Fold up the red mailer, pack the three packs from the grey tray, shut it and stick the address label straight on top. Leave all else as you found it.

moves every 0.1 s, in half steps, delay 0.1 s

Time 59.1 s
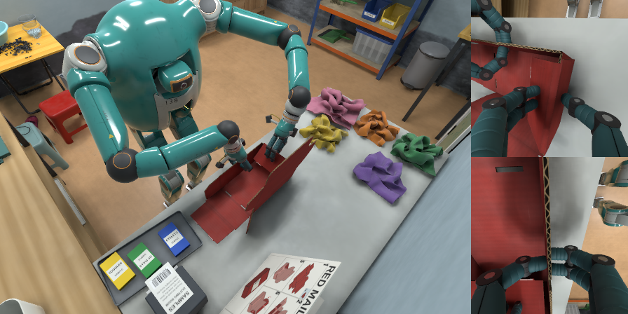C552 R508704399519596518428501570000t500489627i512505629m488505629e430646356 L540698407477594473561535571031t500525646i512479645m488476646e555634500

L496518489556520444500i500502501
L495516493547526448500i500501501
L498514498532524463500i500500501m500499501
L500508500516512483500i500499500m500499500
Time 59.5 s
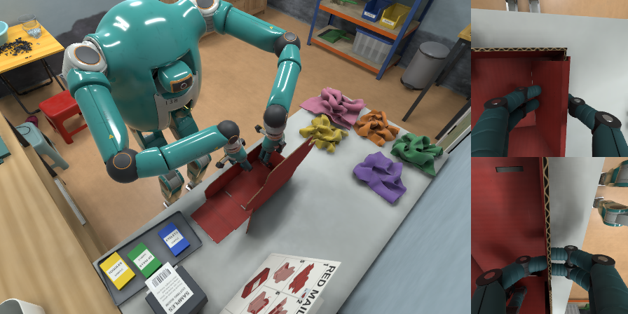C552 R508704399520596518428501570000t500489628i512505629m488505629e430646356 L539701406513599511576483562031t500526646i512480646m488477646e548627473

Lt500497499
L502504500i500499500
hold
Lt500499500m500505500
L504504501
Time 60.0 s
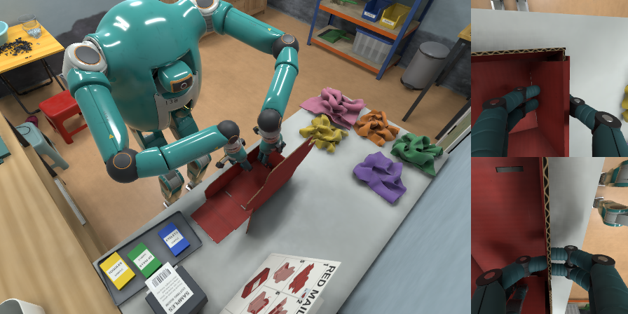C552 R508704399519596518428501570000t500489628i512505629m488505629e430646356 L539701406518597514577477560031t500526645i512478646m488476646e546626468

Li500499500
L506502501m500505500
Lm500502500
L504502501t500494498i500504499m500504498
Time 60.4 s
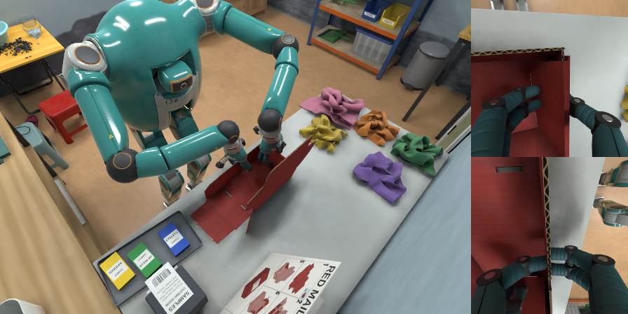C552 R508704399520596518428501570000t500489628i512505629m488505629e430646356 L540701407518597514577477559029t500525646i512477646m488480647e546626469

Lm500504498
Lm500505498
Lt500495499i500505499
Lt500495499m500505499
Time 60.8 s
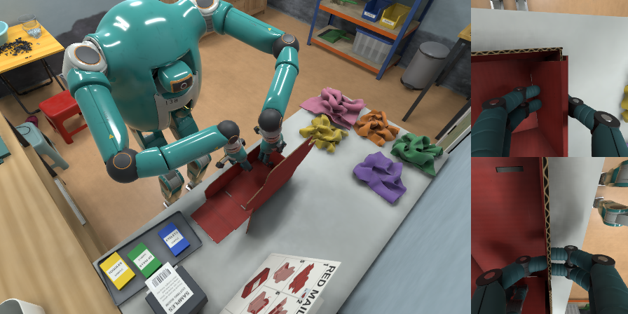C552 R508704399519596518428501570000t500489628i512505629m488505629e430646356 L540701407518597514577477559026t500523645i512478646m488481646e546626469

Lt500494499i500505499m500505499
Lt500493498i500506499m500506499
Lt500492498i500506499
Lt500491497i500507498m500506498
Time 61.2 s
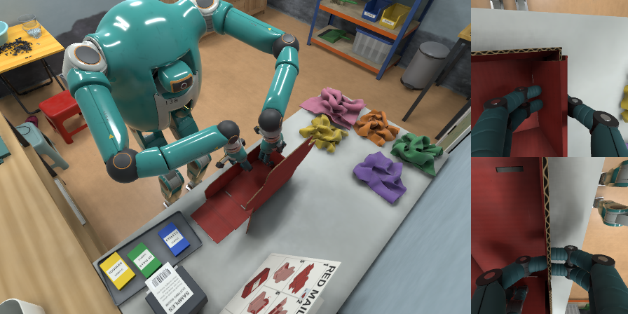C552 R508704399519596518428501570000t500489628i512505629m488505629e430646356 L540701407518597514577477559022t500522645i512481646m488484646e546626469

Lt500489497i500507498m500506498
Lt500489496i500507498m500507498
Lt500488496i500507498
Lt500487496i500507498m500506499
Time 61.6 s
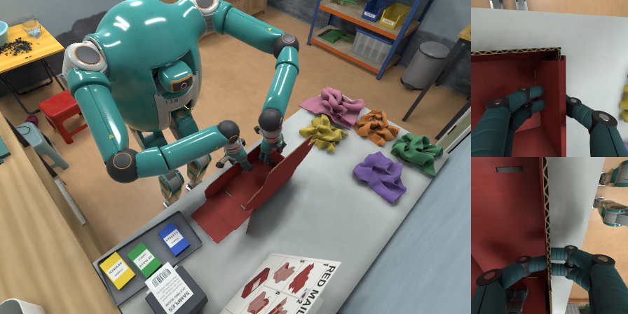C552 R508704399519596518428501570000t500489628i512505629m488505629e430646356 L541701407518597514577477560017t500520645i512484645m488487645e546626469

Lt500486495i500507498m500506498
Lt500486495i500508498m500507498
Lt500485494i500509497m500508497
Lt500484494i500509497m500509497
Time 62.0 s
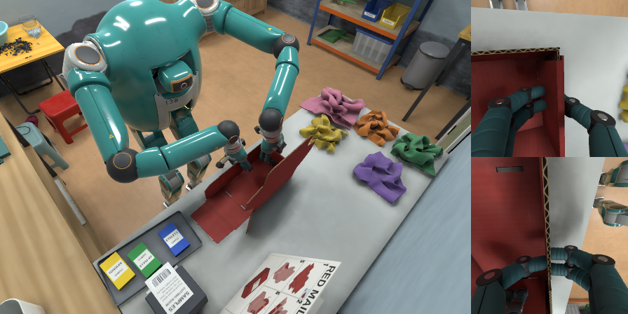C552 R508704399519596518428501570000t500489628i512505629m488505629e430646356 L541701407518597514577477560013t500518644i512486645m488489645e546626469

Lt500483493i500509496
Lt500482493i500510497m500508497
Lt500482492i500510496m500509496
Lt500482492
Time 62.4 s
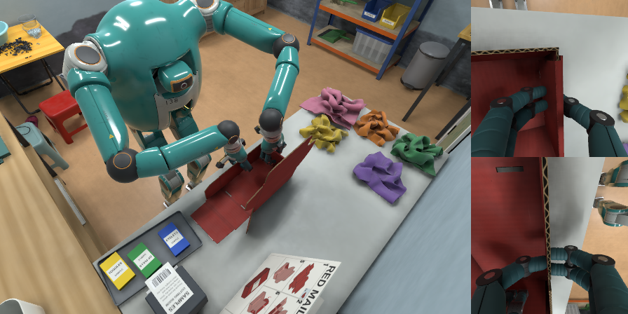C552 R508704399519596518428501570000t500489628i512505629m488505629e430646356 L541701407518597514577477560009t500516644i512488645m488491645e547626469

L500502498500500500500t500481491i500511495m500510496
Lt500480491
Lt500479490i500513494m500512495
Lt500479490
L500502498t500478489i500514494m500513494
Li500515494m500514494
L500502498t500477488i500515493
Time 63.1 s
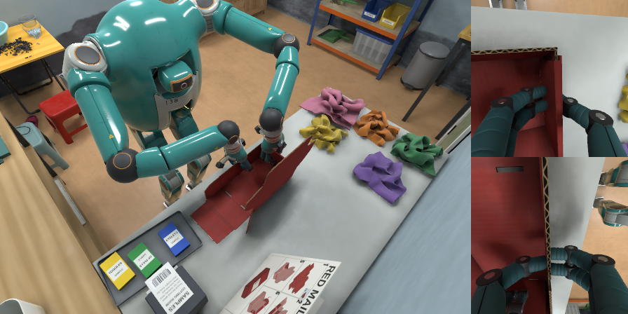C552 R508704399519596518428501570000t500489628i512505629m488505629e430646356 L541701408518597514577477560007t500515644i512489645m488491645e547626469

hold
L502502498t500476487i500517492m500515493
hold
Lt500475486i500518491m500517492
hold
R496524501503500505500 Lt500479489i500515493m500514494
Lt500492497i500506498m500505498
Lt500501500i500499500m500499500
Lt500502500i500498500m500498500
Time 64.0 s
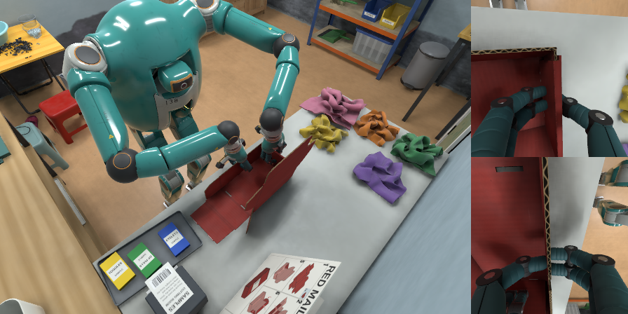C552 R508704399519596519428501570000t500489628i512505629m488505629e430646356 L541701408518597514577477560007t500514644i512488645m488491645e547626470

Lt500503500i500497500m500497500
Lt500503500i500496500m500496500
Lt500507501i500493501m500490501
Lt500505501i500493501m500490501
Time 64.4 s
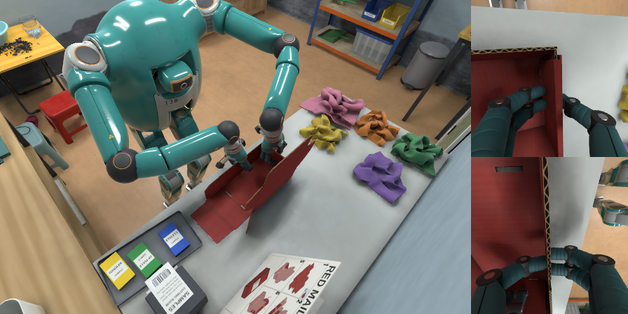C552 R508704399519596519428501570000t500489628i512505629m488505629e430646356 L541701408518597514577477560014t500518644i512485645m488488645e547626469

Li500495501
Li500497501
L500502500i500498501
L495502495
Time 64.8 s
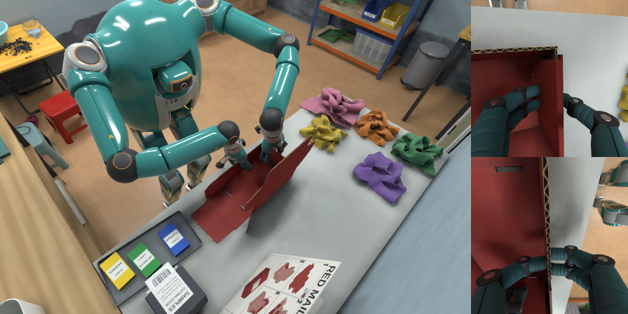C552 R508704399519596519428501570000t500489628i512505629m488505629e430646356 L541701407518597514577477560027t500523645i512478646m488478646e547626469

L489504492502502498500
L493504493
hold
hold
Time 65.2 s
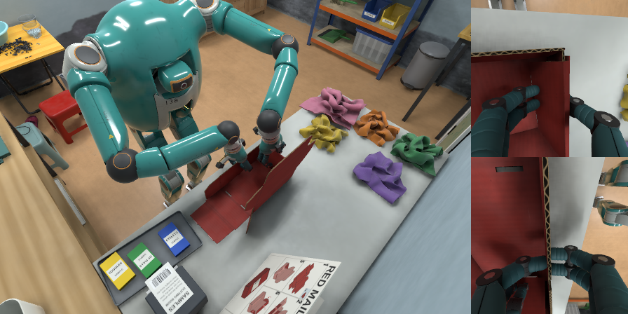C552 R508704399519596519428501570000t500489628i512505629m488505629e430646356 L540701406519597515577476559030t500525646i512477647m488478646e546626468

Lt500499500m500503500
Lm500504500
Lm500504500
Lt500499500m500504500
Lt500494498i500504499m500503499
Lt500481493i500514496m500512496
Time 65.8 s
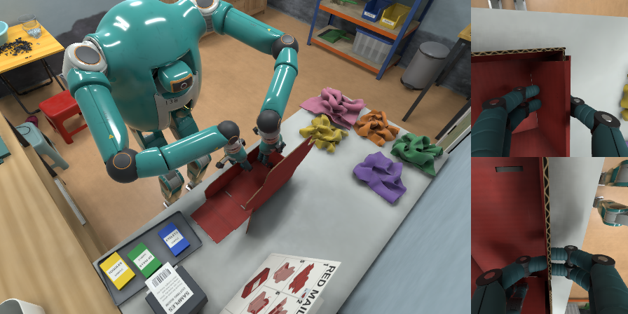C552 R508704399519596519428501570000t500489628i512505629m488505629e430646356 L540701406519597515577476559029t500525646i512477647m488481647e546626468

Lt500470486i500522491m500520491
Lt500469485i500522491m500521491
Lt500471485i500516494m500515494
Lt500473486i500510497m500509497
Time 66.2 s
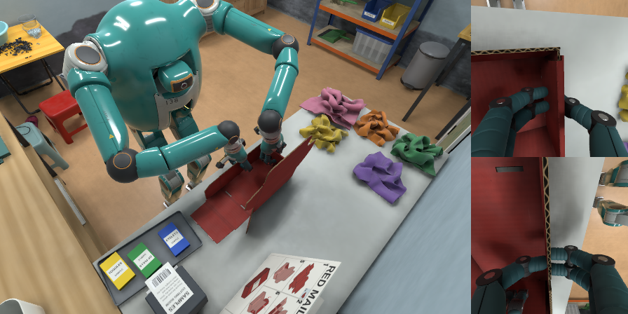C552 R508704399519596518428501570000t500489628i512505629m488505629e430646356 L541702408520597516577475559004t500515643i512492641m488495641e546626468

Lm500509497
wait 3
Lt500473485
hold
hold
L500502498500500500500
hold
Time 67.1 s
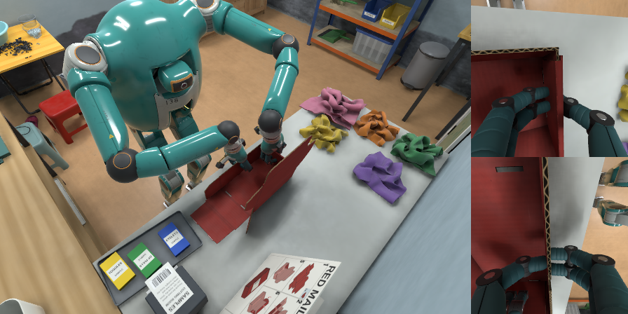C552 R508704399519596519428501570000t500489628i512505629m488505629e430646356 L541701408520597516577475559004t500515643i512492643m488495642e546626468

Lm500510495
Li500512495m500511495
L502502498
hold
L500502498
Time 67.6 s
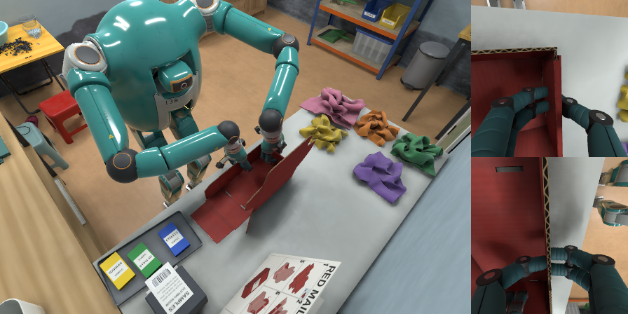C552 R508704399519596519428501570000t500489628i512505629m488505629e430646356 L541701408519597515577475559004t500513643i512491643m488494643e546626469

L500502498
L502502498500500500500
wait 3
Lt500478488i500511496m500510496
Lt500490496i500505499m500504499
Lt500501500i500499500m500499500
Lt500502500i500498500m500498500
Lt500502500i500497500m500497500
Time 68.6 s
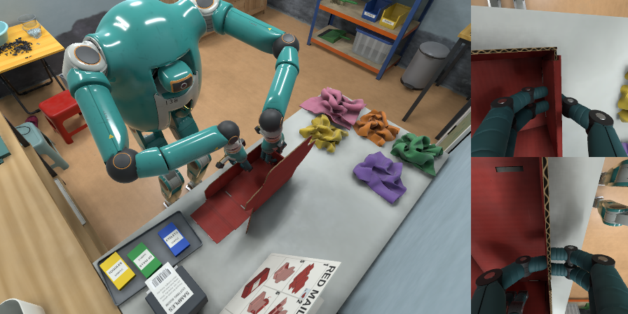C552 R508704399519596519428501570000t500489628i512505629m488505629e430646356 L541701408519597515576476560007t500515644i512490643m488493643e546626469

Lt500503499i500496500m500496500
L502502500
Li500498500m500498500
Lt500499500
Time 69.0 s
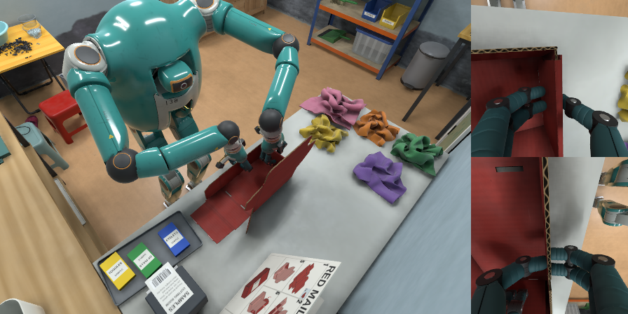C552 R508704399519596519428501570000t500489628i512505629m488505629e430646356 L541701408519597515576475560014t500518643i512486643m488489643e546626469

hold
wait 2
Lt500504502i500495503m500494503
Lt500499500i500499502m500498502
Lt500493498i500503500m500502500
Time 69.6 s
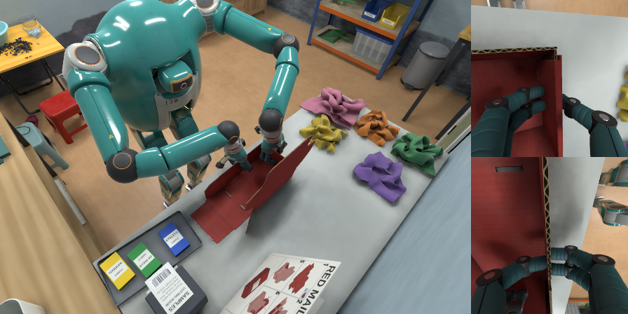C552 R508704399519596519428501570000t500489628i512505629m488505629e430646356 L541701408519597515576475560015t500518643i512484644m488487644e546626469

Lt500491497i500506498m500506498
L503502496495500505500t500504502i500498501m500495502
L500500488484498519500t500507503i500496502m500493503
L503500482473494531500t500507503m500492503
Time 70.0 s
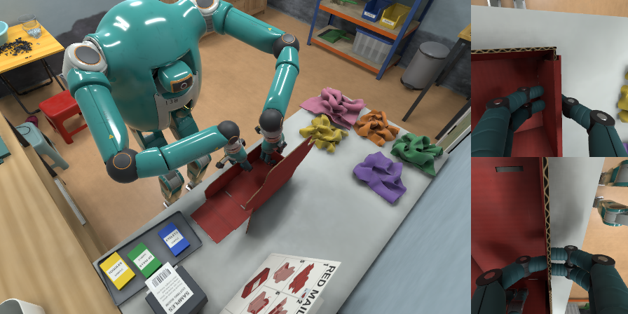C552 R508704399519596519428501570000t500489628i512505629m488505629e430646356 L542701408518597514577477560013t500516643i512484645m488486645e547626470

L513502484471492535500t500503502m500497501
L519502487471492535500i500499501m500500499
L520502490469492535500m500501499
L520502492469492535500t500497499i500501500
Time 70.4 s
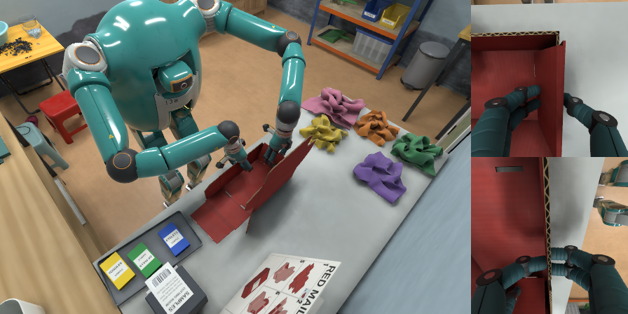C552 R508704399519596519428501570000t500489628i512505629m488505629e430646356 L543701404493600494575509565028t500524647i512479647m488480647e551630481

L520502492469494533500t500496499i500502499m500501500
L518502491474494528500t500496498i500503499m500502500
L511502494487496516500t500495498
Lt500495498i500503499
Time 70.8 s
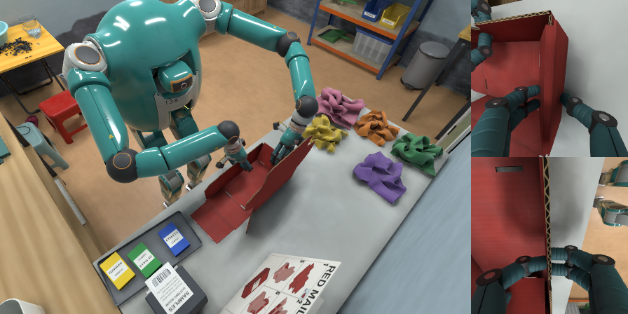C552 R508704399519596519428501570000t500489628i512505629m488505629e430646356 L546701403471592473566540564027t500524647i512479647m488479647e553636491

Lt500495498m500503499
Lt500494498i500503499
Lm500503499
Li500503499
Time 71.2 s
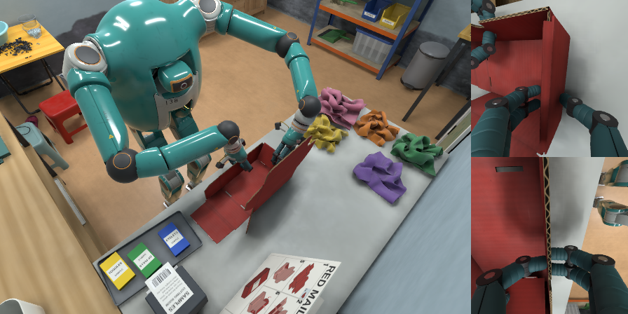C552 R508704399519596519428501570000t500489628i512505629m488505629e430646356 L546701402469591471565542563025t500523646i512480647m488480647e553637492

Lm500503499
Lt500485494i500512496m500511496
Lt500474488i500520492m500520492
Lt500468484i500524490m500523490
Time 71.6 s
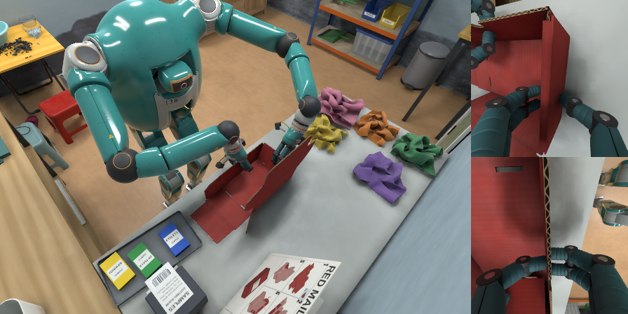C552 R508704399519596519428501570000t500489628i512505629m488505629e430646356 L547701402469591471565542563022t500521645i512482646m488482646e553637492

Lt500475487i500516493m500516493
Lt500475487i500515494m500515494
Lm500516494
hold
Lm500516493
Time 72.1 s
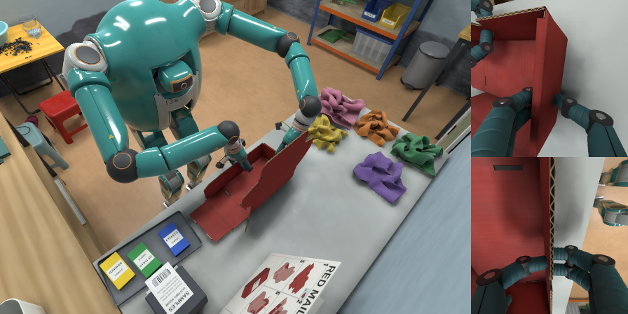C552 R508704399519596518429501570000t500490627i512505629m488505629e430646356 L547701403470591471565542564005t500513643i512491644m488491644e553637492

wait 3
R500500498500500500500
hold
Lt500475486i500517492m500518492
R502504502
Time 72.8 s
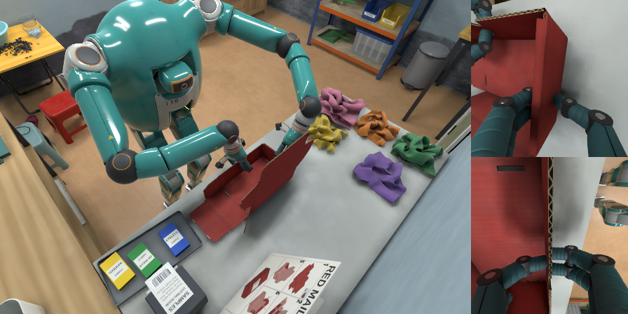C552 R508703399520596518429502570000t500490628i512505630m488505630e429646356 L547701402470591471565542563005t500513643i512491644m488491644e553637492

hold
hold
R500500500500500500500
hold
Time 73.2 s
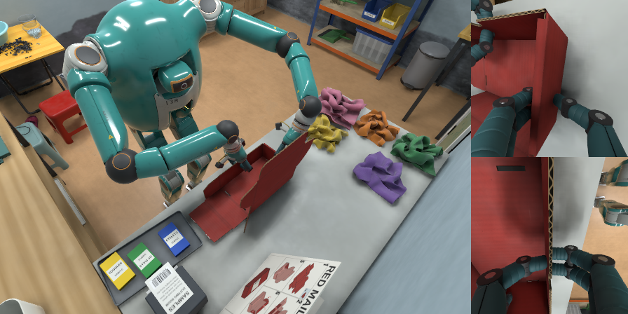C552 R508703399520596517429502570000t500490628i512505630m488505630e429646356 L547701402470591471565542563004t500513643i512491644m488491644e553637492

hold
hold
R500500500500500500500
hold
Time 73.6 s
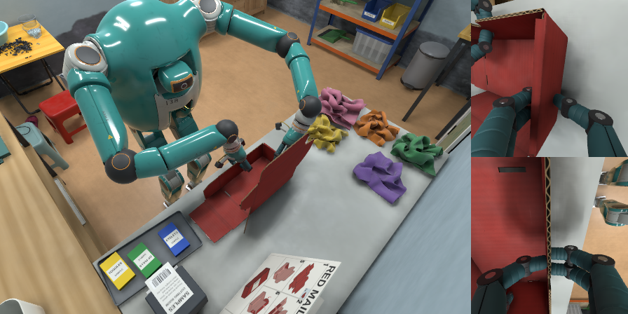C552 R508703398521596517429503571000t500490629i512505630m488505630e429645356 L547701402470591471565542563005t500513643i512491644m488491645e553636492

hold
Rt500518487i500485490
Rt500515489i500487492m500487492
Rt500507496i500494497m500494497
Rt500499500i500501500m500501500
Rt500498500i500502500m500502500
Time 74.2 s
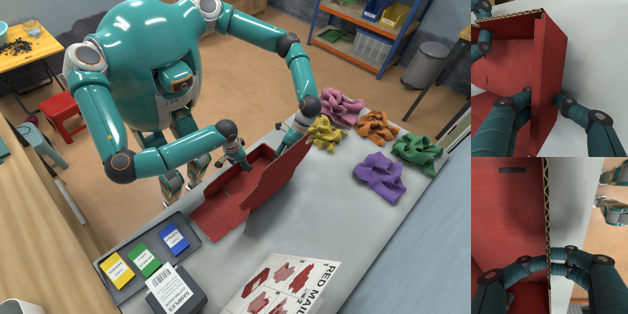C552 R508703398521596517430503571000t500490629i512505630m488505630e429645355 L547701402470591471565542563004t500513643i512491644m488491645e553636492

Rt500497500i500503500m500503500
Rt500496500i500504500m500504500
Rt500490501i500512500m500513500
Rt500489500i500514500m500515500 Lt500475487i500518491m500519490
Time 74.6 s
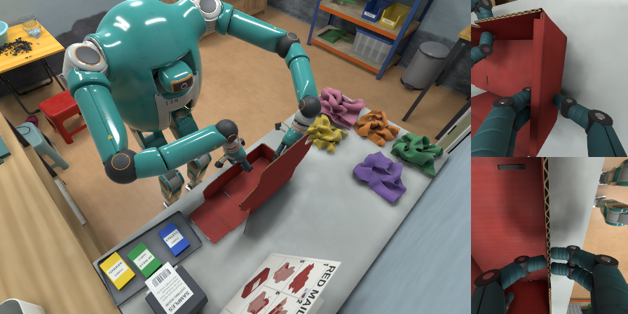C552 R508703398521596517429503571004t500487629i512508630m488508630e429645356 L546701402469591471565542563004t500512643i512491644m488490645e553637492

Rt500492500
Rm500506500
Rt500499500
hold
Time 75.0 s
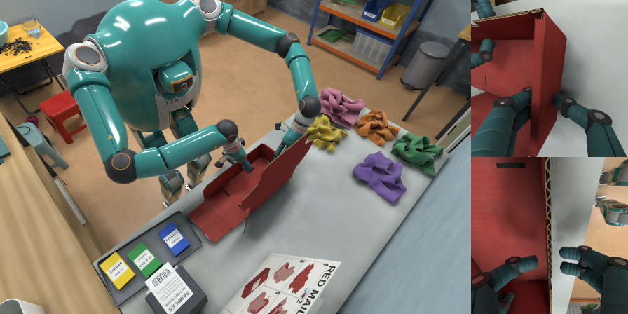C552 R508703398521596517429503571028t500476629i512521630m488522630e429645356 L547701402470591471565542563004t500512643i512491644m488490645e553637491

hold
hold
hold
hold
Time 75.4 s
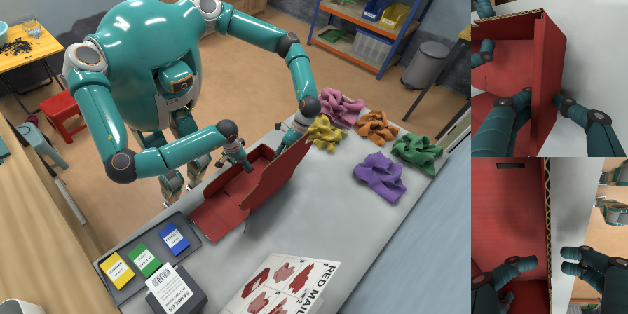C552 R508703398521596517429503571029t500476629i512522630m488523630e429645356 L547701402470591471565542563004t500512643i512491644m488490645e553637491

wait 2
R500500500
R502486500505498507500
R504468501
R506456501505506505500
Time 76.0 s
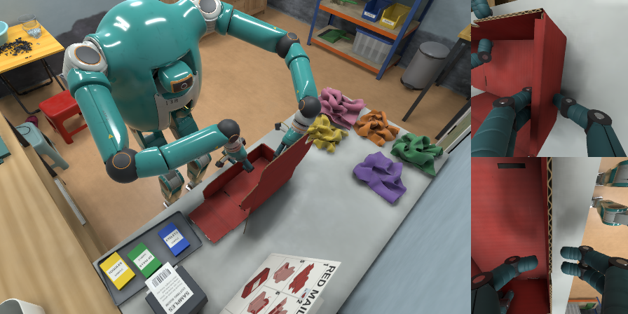C552 R508701398518596519429499570029t500476629i512522630m488523630e430645356 L547701402470591471565542563004t500512643i512491644m488490645e553637491

R508452500509516504500
R515462497515530507500
R523476498522544511500
R526486501526552513500
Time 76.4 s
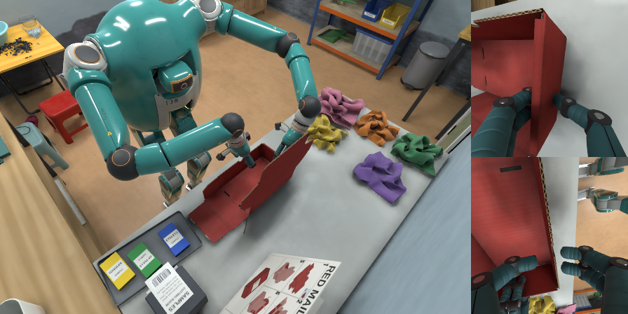C552 R511692398518595524442490581029t500476629i512522630m488523630e432641355 L547701402470591471565542563004t500512643i512491644m488490645e553637491

R524488503528554512500
R526488505528554512500
R527490507526554511500
R537498519526552511500
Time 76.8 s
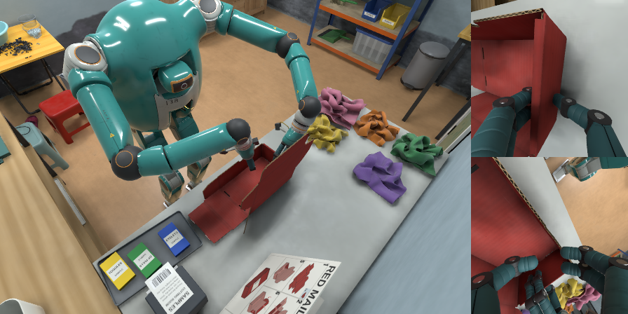C552 R517689399521591536480468593029t500476629i512522630m488523630e433644357 L547701402470591471565542564004t500512643i512491644m488490645e553637491

R550506534526550511500
R562514549524550511500
R567518554522548511500
R545514539515532507500
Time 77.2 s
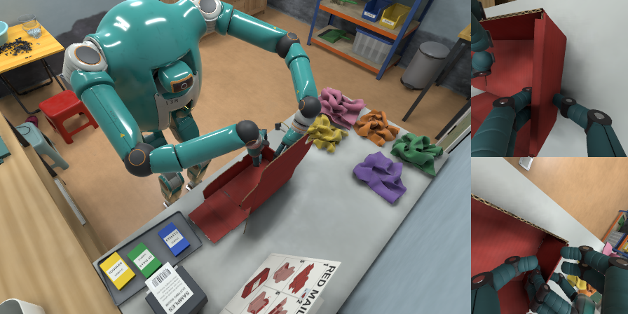C552 R528690408529585544518450585029t500476629i512522630m488523630e439648363 L547701402470591471565542564004t500512643i512491644m488490645e553637491

R517504516
hold
hold
hold
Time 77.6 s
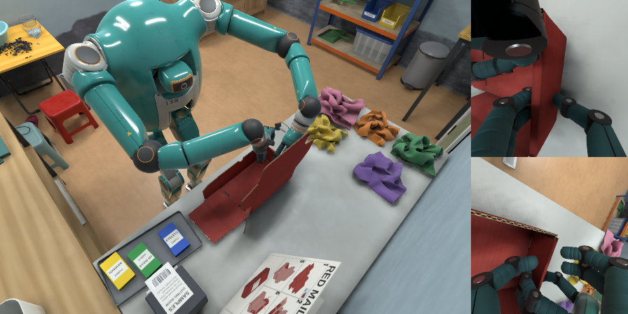C552 R533691411531584545527447580029t500476629i512522630m488523630e443650367 L547701402470591471565542563004t500512643i512491644m488490645e553637491

hold
hold
R498500500
hold
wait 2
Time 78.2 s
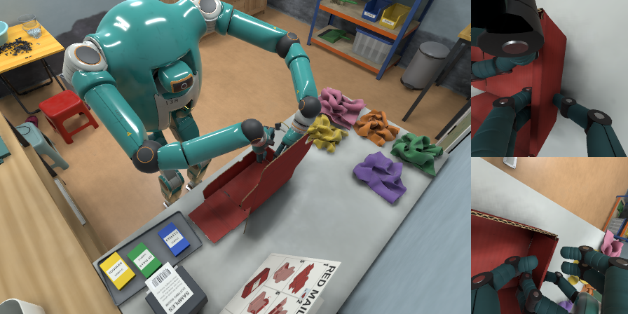C552 R532692411531584544527447580029t500476629i512522630m488523630e442650367 L547701402470591471565542564004t500512643i512491644m488490645e553637491

Lt500480490i500514494m500516492
Lt500486494i500510497m500512495
Lt500490496i500506498m500509496
Lt500492497i500505498m500507497
Lt500494498i500504499m500505498
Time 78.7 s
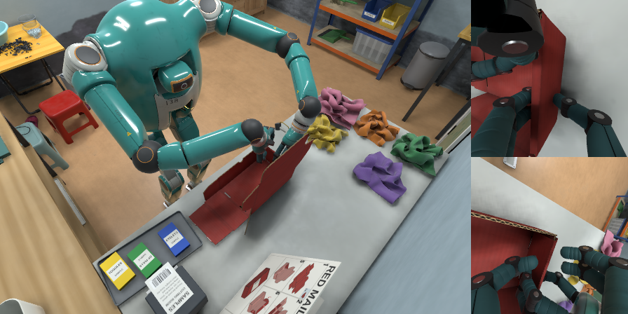C552 R532692411531584544527447580029t500476629i512522630m488523630e442650367 L547701402470591471565542563006t500513644i512490645m488490645e553637491

Lt500495499i500502499m500504498
R497510493500502500500 Lt500496499m500503498
R494522487500504500500 Lt500496499i500502499
R496526491 Li500504499m500505498
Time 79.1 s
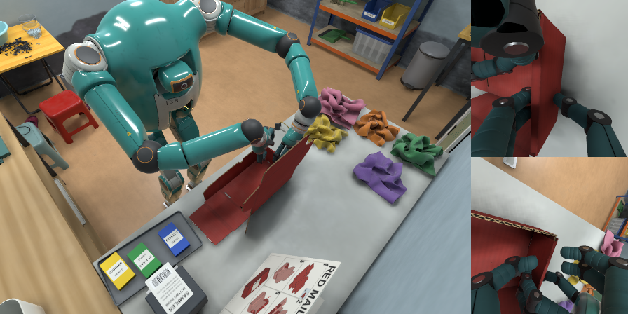C552 R532692411532584544528447580029t500476629i512522630m488523630e442650367 L547701402469591471565542563007t500514644i512489646m488489645e553637491

R498522498e496504499
R500516500 Li500503499m500505499
R500514498
hold
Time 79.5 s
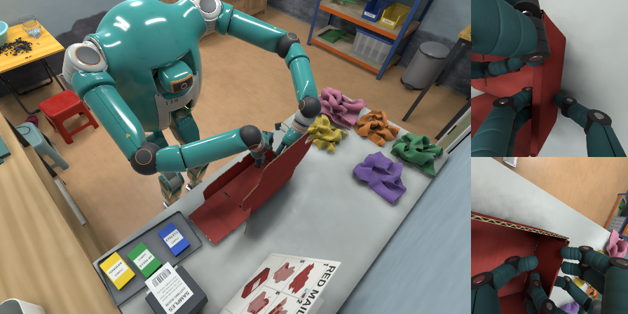C552 R532696410532584544528447580029t500476629i512522630m488523630e441652367 L547701402469591471565542563007t500514645i512489646m488489645e553637491

R498512500i500501502
hold
Rm500498501
hold
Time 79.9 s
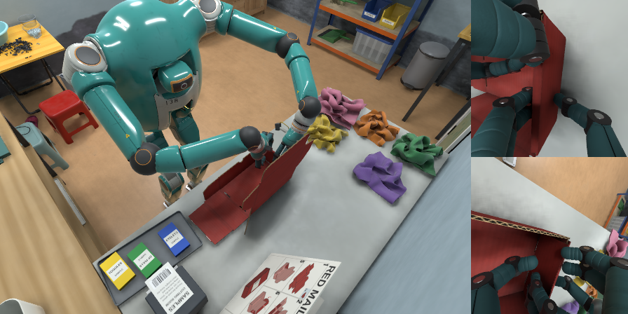C552 R532697409533583544528446580030t500476629i512523629m488524630e440652367 L547701402469591471565542563008t500514645i512489646m488489646e553637491

R500514502
R500516502i500500503m500497501
R498518502
Rm500496501
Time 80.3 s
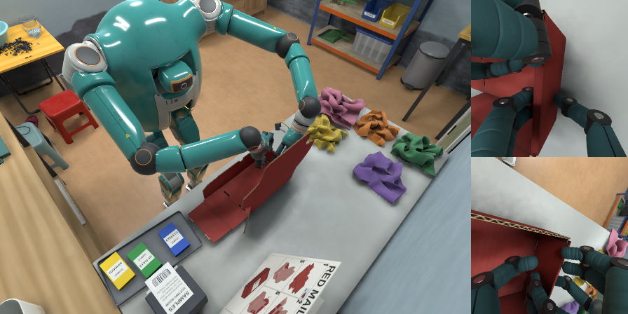C552 R532697409533583545528446579031t500476629i512523630m488524630e440652367 L547702402469591471565542563007t500514645i512489646m488489646e553637491

hold
Rm500495500
hold
R496520501
R496524501i500499502m500494500
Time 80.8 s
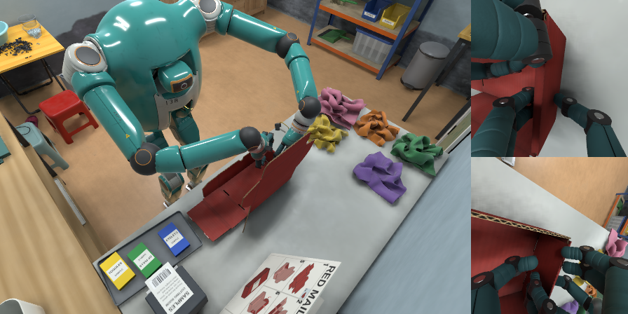C552 R532697409533583545528446579031t500476629i512523631m488525631e440652367 L546702402469591471565542563007t500514645i512489646m488489646e552637491

hold
hold
R496526499m500493499
R496530499
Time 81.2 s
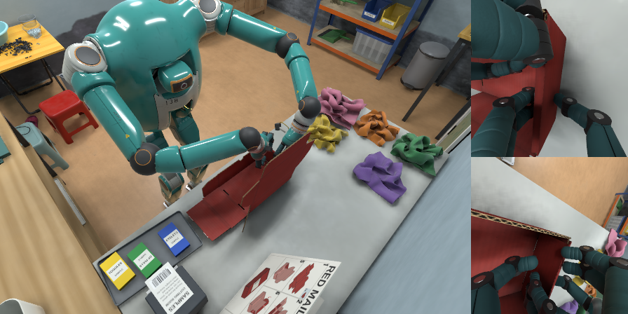C552 R532697409534583545528445579031t500476629i512523630m488525631e440652367 L546702402469591471565542563007t500514645i512489646m488489646e552637491

Rm500492499
hold
hold
Rm500492499
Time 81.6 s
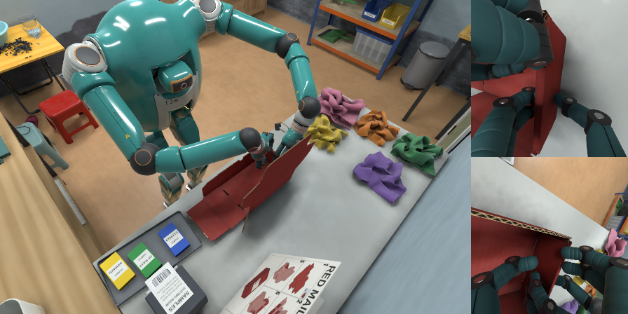C552 R532697409534582545527445579030t500476629i512523630m488524631e440653367 L546702402469591471565542563008t500514645i512489646m488489646e552637491

Rm500491499
Ri500500503
R494530501
R494534501m500491499
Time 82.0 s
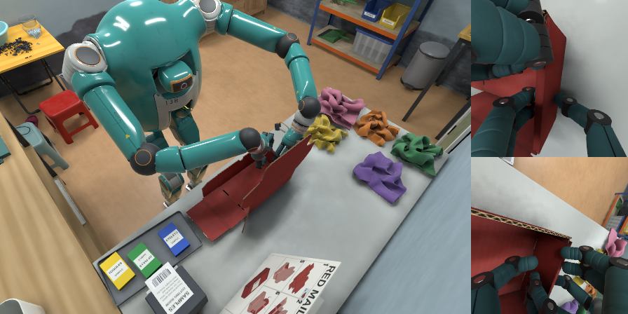C552 R532697409534582545528445579030t500476629i512522630m488524630e440653367 L546702402469591471565542563008t500514645i512489646m488489646e552637491

Rm500490499
hold
hold
R492510500495498505500t500499500i500502503m500491499 Lt500497499i500501500m500502499
